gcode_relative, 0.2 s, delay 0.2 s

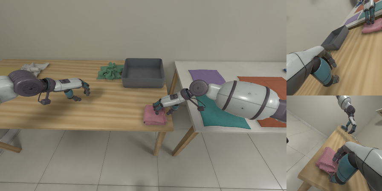R 577 -123 821, 2 18 -98, 3 98 18, 49, tips 21 23 153, 30 93 155, 6 93 154. L 638 364 906, 17 0 -98, -75 64 -13, 31, tips 22 -33 153, 30 -84 154, 6 -84 154. Base. Head 0 49. Camera 213 0 1394, 66 0 -75, 0 -100 0

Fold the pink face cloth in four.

T1 G91 G1 X-0.2 Y0.7 Z-3.7 A0.0 B0.0 C0.0 S49.1
T2 G91 G1 X0.0 Y0.0 Z0.0 A0.0 B0.0 C0.0 S31.0
